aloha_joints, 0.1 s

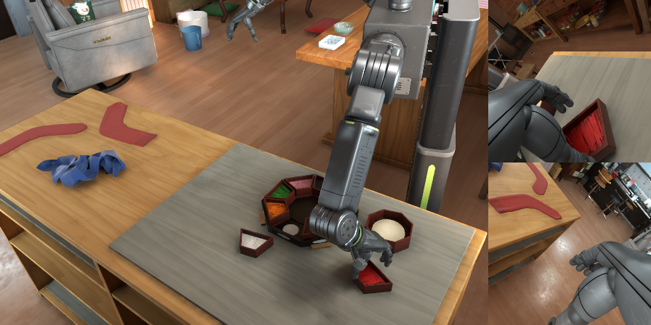R joints 123 26 -112 99 -98 67 -105, 565 -59 1135, 0 0 -100, 100 0 0, 81, tips 13 -10 103, 18 89 104, 3 90 105, -11 90 102, -24 88 86. L joints 10 115 -91 77 -34 72 -21, 8 642 914, 0 0 -100, 68 73 0, 67, tips 12 1 104, 20 -79 106, 5 -79 105, -9 -34 55, -18 -33 50. Torso joints 741. Base. Camera -20 1296 1681, 34 -73 -59, -93 -36 -9
[0.170, 2.002, -1.593, 1.339, -0.589, 1.260, -0.358, 0.83, 0.012, 0.001, 0.104, 0.020, -0.079, 0.106, 0.005, -0.079, 0.105, -0.009, -0.034, 0.055, -0.018, -0.033, 0.050, 2.145, 0.461, -1.960, 1.722, -1.706, 1.166, -1.841, 1.00, 0.013, -0.010, 0.103, 0.018, 0.089, 0.104, 0.003, 0.090, 0.105, -0.011, 0.090, 0.102, -0.024, 0.088, 0.086, 0.741, 0.000, 0.000, 0.000]

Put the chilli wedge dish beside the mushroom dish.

[0.172, 1.958, -1.606, 1.321, -0.587, 1.227, -0.361, 0.72, 0.012, -0.004, 0.104, 0.020, -0.075, 0.106, 0.005, -0.074, 0.105, -0.009, -0.034, 0.055, -0.018, -0.033, 0.050, 2.145, 0.462, -1.960, 1.723, -1.706, 1.166, -1.840, 1.00, 0.013, -0.010, 0.103, 0.018, 0.089, 0.104, 0.003, 0.090, 0.105, -0.011, 0.090, 0.102, -0.024, 0.088, 0.086, 0.741, 0.000, 0.000, 0.000]
